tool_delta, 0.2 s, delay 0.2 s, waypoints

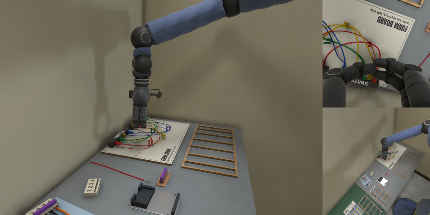R -75 338 890, -1 100 0, -3 0 -100, 0, tips 0 -13 158, 15 3 160, -15 4 160. Base. Camera 446, 1 27 96, 100 -4 0

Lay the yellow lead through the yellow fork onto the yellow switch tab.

R498515544500499500500t500502499i500497498m500498499 B500500501
